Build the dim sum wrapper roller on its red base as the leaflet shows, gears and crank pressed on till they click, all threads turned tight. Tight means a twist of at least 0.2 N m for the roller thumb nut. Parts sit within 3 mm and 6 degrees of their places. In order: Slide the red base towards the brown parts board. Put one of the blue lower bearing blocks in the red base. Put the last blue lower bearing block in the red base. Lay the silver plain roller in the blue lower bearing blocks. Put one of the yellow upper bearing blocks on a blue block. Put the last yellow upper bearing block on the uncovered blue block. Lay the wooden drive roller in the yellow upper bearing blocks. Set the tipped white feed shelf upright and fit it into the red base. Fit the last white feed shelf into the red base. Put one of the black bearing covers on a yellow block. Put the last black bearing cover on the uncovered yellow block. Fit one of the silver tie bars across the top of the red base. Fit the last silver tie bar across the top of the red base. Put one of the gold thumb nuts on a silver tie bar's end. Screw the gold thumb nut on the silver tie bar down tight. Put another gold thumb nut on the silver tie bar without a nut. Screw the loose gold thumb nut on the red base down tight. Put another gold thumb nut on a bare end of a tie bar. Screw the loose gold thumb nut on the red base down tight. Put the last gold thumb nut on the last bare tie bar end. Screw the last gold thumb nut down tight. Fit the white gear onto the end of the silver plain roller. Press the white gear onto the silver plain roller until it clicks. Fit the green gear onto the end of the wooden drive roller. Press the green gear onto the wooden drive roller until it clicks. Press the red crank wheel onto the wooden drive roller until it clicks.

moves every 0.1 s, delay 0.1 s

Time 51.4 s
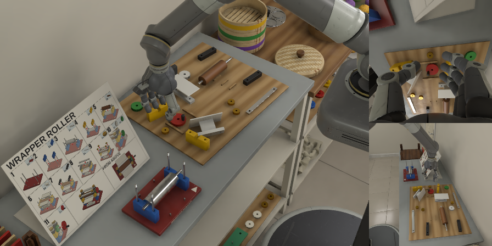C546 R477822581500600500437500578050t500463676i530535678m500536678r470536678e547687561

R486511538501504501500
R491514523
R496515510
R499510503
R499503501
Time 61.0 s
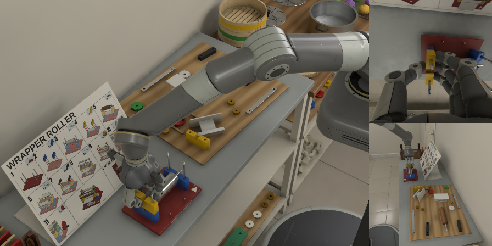C546 R467828494502600504558496581016t500478675i530518678m500518678r470517678e547704501

R500484501500500500500t500496500i500504500m500504500r500504500
R500475501t500494500i500506500m500506500r500507500
R500470500
R501474499t500498500r500504500
R501481500
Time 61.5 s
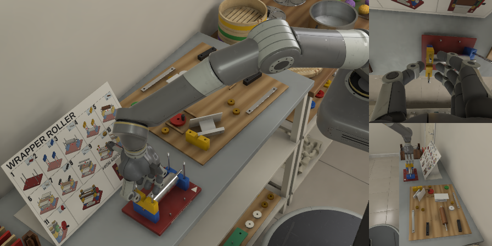C546 R467817494502600503558496581029t500472676i530525678m500524678r470525678e550697502

R500490501
hold
hold
hold
Ri500501500m500501500r500501500
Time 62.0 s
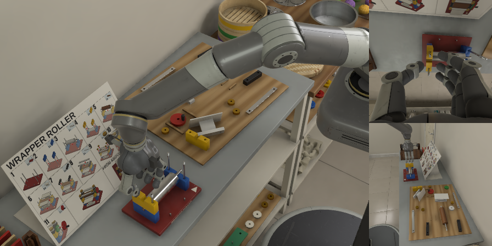C546 R467813494502600504558496581030t500472676i530525678m500525678r470526678e551696502

Rt500491504i500514503m500510503r500514503
Rt500470507i500539506m500531506r500539506
Rt500449504i500572495m500551503r500571495
Rt500444497i500576483m500555497r500576483
Rt500459494m500539494
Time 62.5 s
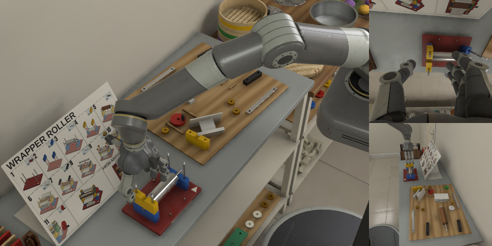C546 R467813494502600504558496581098t500440683i530575682m500562684r470575682e551696502

Rt500477494r500527486
Rt500489497i500516489r500516489
Rt500495498i500512491r500512490
R500498500t500501499i500510492m500496500
R501490501t500511499m500488500
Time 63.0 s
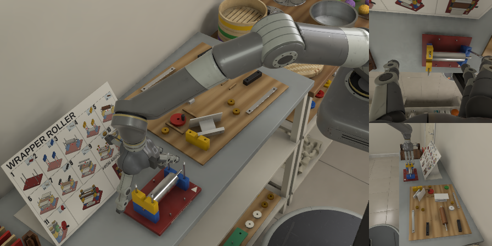C546 R467813494502600504558496581152t500409677i530622660m500590678r470622660e551696502

R504481503500498500500i500502498
R514478511499493499500t500510499m500490499
R525482521499488499500t500508499m500490499
R533493530499483498500t500508500m500489500
R539504533498480497500t500507500m500488500
